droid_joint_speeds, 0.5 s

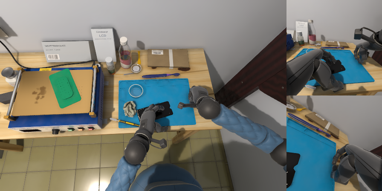R joints 48 15 -61 96 7 -94 74, 547 -66 5, 0 1 -100, 96 -29 0, 0, tips 17 37 107, 24 53 109, 6 44 67, -13 41 60. L joints 1 18 -22 125 13 -54 55, 458 81 36, 19 -66 -73, -98 -20 -8, 68, tips 17 -4 123, 27 -89 125, 6 -90 124, -16 -89 121. Torso joints 302. Camera 274 194 728, 39 -5 -92, -5 -100 3

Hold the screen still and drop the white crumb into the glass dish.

[0.04, 0.00, 0.04, 0.07, 0.03, -0.10, -0.04, 1.00, 0.000, 0.000, 0.000, 0.000, 0.000, 0.000, 0.000, 0.000, 0.000, 0.000, 0.000, 0.000, 0.00, 0.00, 0.00, 0.00, 0.00, 0.00, 0.00, 0.29, 0.000, 0.000, 0.000, 0.000, 0.000, 0.000, 0.000, 0.000, 0.000, 0.001, -0.002, 0.000, 0.000]
